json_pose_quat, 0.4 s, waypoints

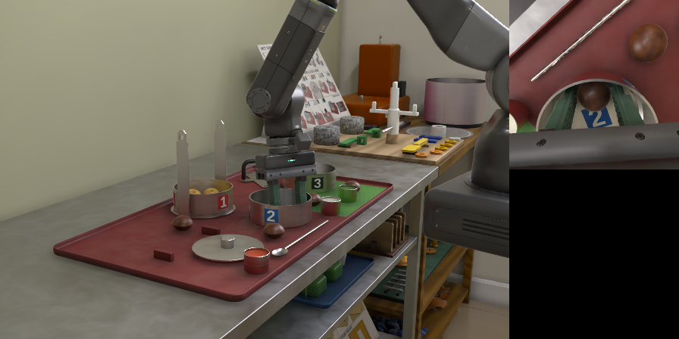R 435 150 26, -16 7 -99, 39 92 0, 43. Base. Camera -274 1073 406, 63 -73 -24, -76 -65 0
{"arm": {"position": [0.435, 0.150, 0.026], "rotation": [0.084, -0.196, -0.977, -0.017], "gripper": 0.043}, "base": [0.000, 0.000, 0.000]}

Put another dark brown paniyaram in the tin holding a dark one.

{"arm": {"position": [0.434, 0.154, 0.074], "rotation": [0.084, -0.237, -0.968, -0.020], "gripper": 0.057}}
